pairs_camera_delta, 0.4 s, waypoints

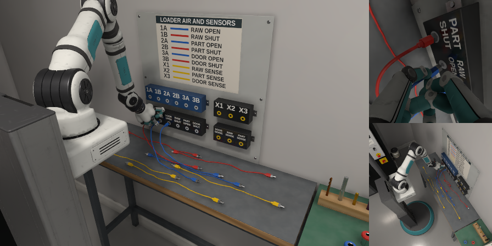R -150 -4 1414, 39 43 82, 91 -5 -40, 15, tips 0 -10 146, -13 4 120, 15 22 108, -7 5 147, 20 7 92. Base. Camera 1646, -4 -89 -46

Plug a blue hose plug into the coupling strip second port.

position x=+11 y=-9 z=+12 rotation rx=+0.3 ry=+0.2 rz=+0.1 grip=-15 thumb thumb_x=+0 thumb_y=+14 thumb_z=-7 index index_x=-1 index_y=+0 index_z=-2 middle middle_x=+0 middle_y=+0 middle_z=+0 ring ring_x=+6 ring_y=+3 ring_z=-3 little little_x=+0 little_y=+0 little_z=+1 | base forward=+0 left=+0 turn_left=+0.0
